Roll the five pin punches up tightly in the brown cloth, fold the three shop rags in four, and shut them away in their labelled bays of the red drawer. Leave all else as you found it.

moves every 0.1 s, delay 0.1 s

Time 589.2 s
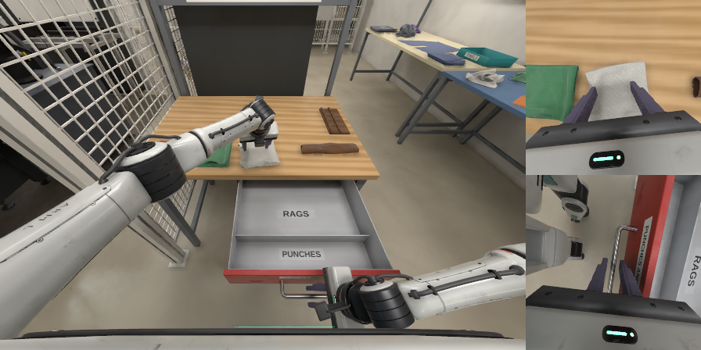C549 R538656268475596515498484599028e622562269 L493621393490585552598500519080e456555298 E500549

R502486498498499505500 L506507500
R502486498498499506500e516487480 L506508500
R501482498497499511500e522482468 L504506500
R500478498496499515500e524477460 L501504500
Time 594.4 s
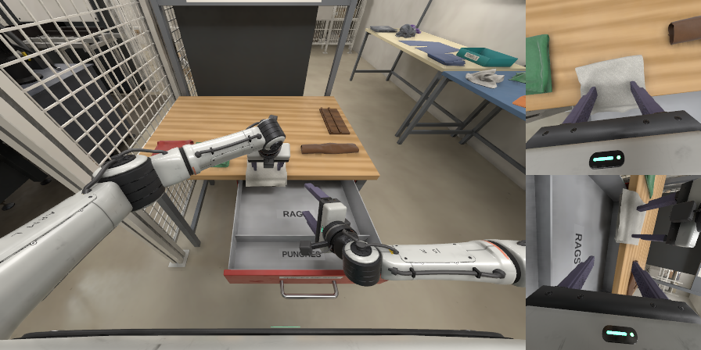C549 R538623331484550585499413550090e620568267 L505625369499590544600500502080e444561298 E500549

R482502514506505498500e472518521 L463485512e469491502
R477503517507505497497 L454490515e465491500
R477503516507505497493 L454490514
R478502516508506497500 L456489513500501500500
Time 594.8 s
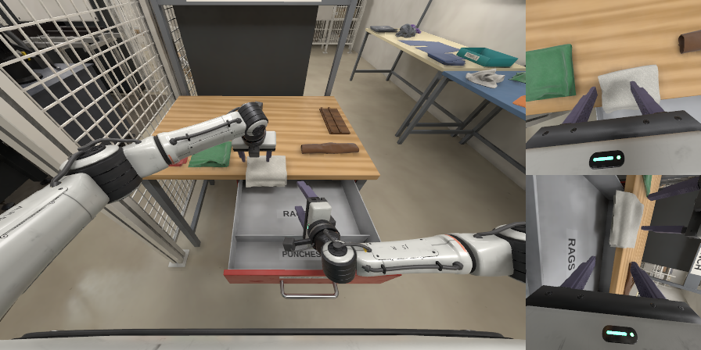C549 R532624336491543590500410543083e610575274 L492617373499590544600500502080e433556298 E500549

R477503515508506498497 L455491513
R475504514506503499500 L455496515499500500500
R474506513505501499497 L456503517498500500503
R473507513504500500500 L456506517
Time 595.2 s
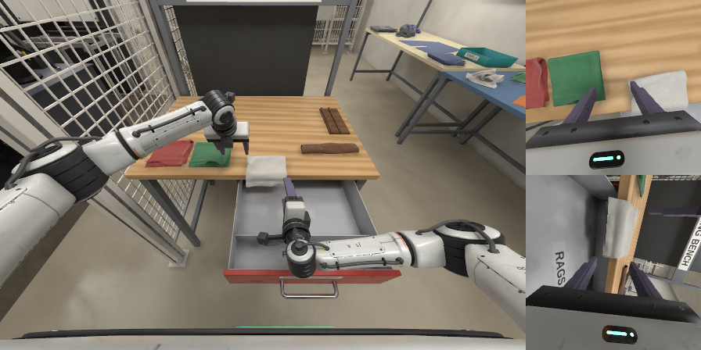C549 R521625343499533594500406533077e594584279 L472613379499590543600500501080e420555296 E500549

R473507513504499500496e471507507 L455506517499500500504
R472507512504499500500e471506506 L456506517499499500500
R474506512504500500500e472506503 L459505516499499500500
R485504513503500500500e482503502 L475503509
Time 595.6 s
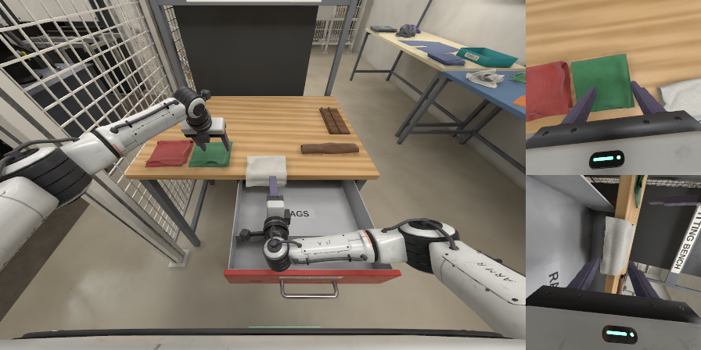C549 R509629349499526596499404526070e581587281 L452616387500591541600500501084e414555294 E500549

R496503513e493499503
R500502514 L500500500500500501500
R500501514
R500501514501499500500
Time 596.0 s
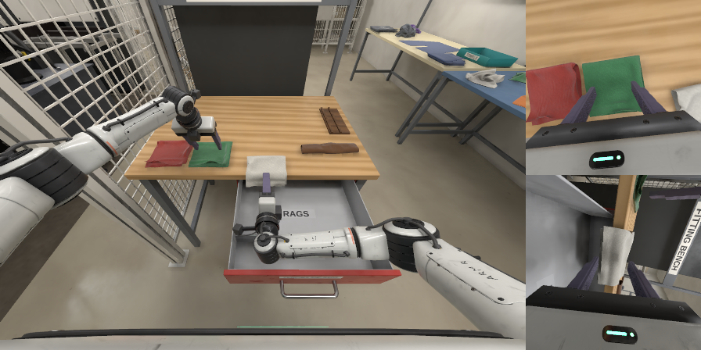C549 R505630355499524597500403524070e575588282 L445617389500591541600500501084e413554294 E500549

R500501513
R500501507 L501500500
R500501502
hold
